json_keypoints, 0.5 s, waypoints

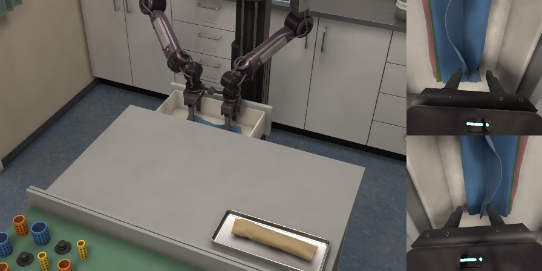R 267 -111 742, -3 0 -100, 100 0 -3, 58. L 268 54 742, -4 0 -100, -100 1 4, 57. Base. Camera 1916 694 2069, -71 -33 -62, -41 91 -1
{"right": {"points": [270.9, -111.6, 862.4, 228.3, -111.3, 743.7, 305.8, -111.5, 741.2]}, "left": {"points": [272.5, 53.6, 861.8, 229.4, 54.0, 743.3, 306.4, 53.5, 740.4]}, "base": [0.0, 0.0, 0.000]}

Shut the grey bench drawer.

{"right": {"points": [270.6, -111.4, 860.8, 223.6, -111.2, 745.6, 288.7, -111.3, 737.8]}, "left": {"points": [272.7, 53.6, 860.4, 225.7, 53.6, 745.4, 290.2, 53.2, 737.4]}}
